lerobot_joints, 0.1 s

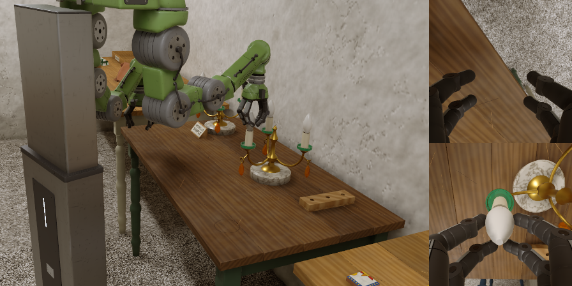R joints -8 8 74 33 116 153 142, 564 -127 253, 0 0 -100, 95 -31 0, 29, tips 19 -23 146, 18 23 146, -18 11 143, -18 -11 143. L joints 30 0 34 81 66 -155 -21, 440 408 124, 0 0 -100, -55 83 0, 63, tips 19 40 147, 18 -39 146, -18 -40 147, -18 40 146. Torso joints 739. Base. Camera -618 -1091 722, 67 66 -34, 71 -70 5
{"right_j1.pos": -8.2, "right_j2.pos": 8.2, "right_j3.pos": 73.5, "right_j4.pos": 32.9, "right_j5.pos": 116.0, "right_j6.pos": 152.7, "right_j7.pos": 142.0, "right_grip.pos": 23, "right_thumb_x.pos": 18.5, "right_thumb_y.pos": -22.9, "right_thumb_z.pos": 146.3, "right_index_x.pos": 18.4, "right_index_y.pos": 22.5, "right_index_z.pos": 146.1, "right_middle_x.pos": -18.4, "right_middle_y.pos": 10.7, "right_middle_z.pos": 143.3, "right_ring_x.pos": -18.4, "right_ring_y.pos": -11.4, "right_ring_z.pos": 143.2, "left_j1.pos": 30.3, "left_j2.pos": 0.5, "left_j3.pos": 33.5, "left_j4.pos": 81.2, "left_j5.pos": 66.1, "left_j6.pos": -154.9, "left_j7.pos": -20.7, "left_grip.pos": 50, "left_thumb_x.pos": 18.8, "left_thumb_y.pos": 39.9, "left_thumb_z.pos": 146.5, "left_index_x.pos": 18.4, "left_index_y.pos": -39.5, "left_index_z.pos": 146.4, "left_middle_x.pos": -18.4, "left_middle_y.pos": -39.7, "left_middle_z.pos": 146.6, "left_ring_x.pos": -18.4, "left_ring_y.pos": 39.8, "left_ring_z.pos": 146.4, "t1.pos": 738.9, "forward.pos": 0.0, "left.pos": 0.0, "turn_left.pos": 0.0}

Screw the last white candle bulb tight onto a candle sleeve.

{"right_j1.pos": -8.2, "right_j2.pos": 8.1, "right_j3.pos": 73.0, "right_j4.pos": 33.9, "right_j5.pos": 114.9, "right_j6.pos": 153.9, "right_j7.pos": 146.5, "right_grip.pos": 11, "right_thumb_x.pos": 18.8, "right_thumb_y.pos": -16.3, "right_thumb_z.pos": 144.0, "right_index_x.pos": 18.4, "right_index_y.pos": 11.5, "right_index_z.pos": 142.8, "right_middle_x.pos": -18.4, "right_middle_y.pos": 11.2, "right_middle_z.pos": 143.1, "right_ring_x.pos": -18.4, "right_ring_y.pos": -11.0, "right_ring_z.pos": 142.9, "left_j1.pos": 30.3, "left_j2.pos": 0.5, "left_j3.pos": 33.6, "left_j4.pos": 81.1, "left_j5.pos": 66.1, "left_j6.pos": -154.9, "left_j7.pos": -20.6, "left_grip.pos": 51, "left_thumb_x.pos": 18.8, "left_thumb_y.pos": 39.3, "left_thumb_z.pos": 146.5, "left_index_x.pos": 18.4, "left_index_y.pos": -39.7, "left_index_z.pos": 146.5, "left_middle_x.pos": -18.4, "left_middle_y.pos": -40.0, "left_middle_z.pos": 146.6, "left_ring_x.pos": -18.4, "left_ring_y.pos": 39.3, "left_ring_z.pos": 146.5, "t1.pos": 738.8, "forward.pos": -0.1, "left.pos": 0.0, "turn_left.pos": 0.0}
